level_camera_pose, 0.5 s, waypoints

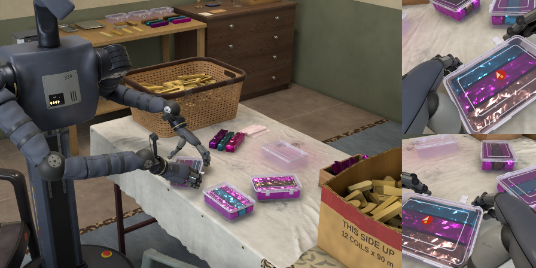R -67 997 1760, 11 79 60, 99 -5 -12, 96, tips 16 -11 122, 21 112 120, 4 108 125, -12 104 122, -28 104 102. L -54 1001 1893, -15 92 -35, -95 -4 32, 96, tips 15 29 113, 21 -123 113, 4 -123 115, -13 -123 111, -29 -119 90. Camera 1035, 0 42 91, 100 0 0
R483749690511579560599495488096t500500500i500500500m500500500r500500500l500500500 L487750723485592465405496532096t500500500i500500500m500500500r500500500l500500500

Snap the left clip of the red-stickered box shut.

R483749690511579560599495488091t498510502i499492503m500491501l499500500 L486742707485592464405497531096m500500501l500500501
